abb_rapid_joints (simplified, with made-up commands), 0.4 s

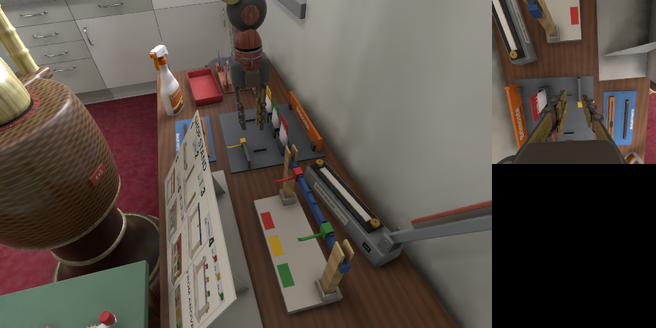R joints -19 26 33 85 -1 35 90, 590 191 807, 0 -1 -100, -94 -34 0, 32. Torso joints 191. Base. Camera 694 -404 1253, -15 69 -71, 99 16 -5
MoveAbsJ [-19.0,26.4,33.0,85.2,-0.9,35.3,89.7], v10, fine, tool0;
g_MoveTo 32.0;
Set_torso [191.4];
Set_base [0.0,0.0,0.0];

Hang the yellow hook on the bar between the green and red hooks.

MoveAbsJ [-24.1,29.6,35.9,85.0,-0.4,29.1,94.2], v200, fine, tool0;
Set_base [0.0,0.1,0.0];
